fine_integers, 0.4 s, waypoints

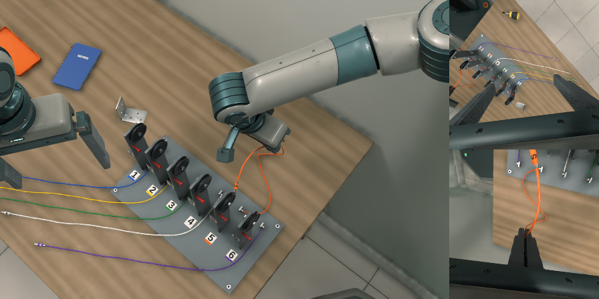R 531 142 147, 3 -33 -94, 76 63 -19, 2. L 465 516 391, 0 0 -100, 0 100 0, 128. Camera 134 303 1041, 42 -6 -91, -23 -97 -4
53146,14204,14735,12166,26770,-4315,199,46548,51634,39054,-10,-31400,26,12800

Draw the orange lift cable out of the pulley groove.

56582,11281,7898,11759,26761,-4419,0,46534,51625,39036,-9,-31408,15,12800
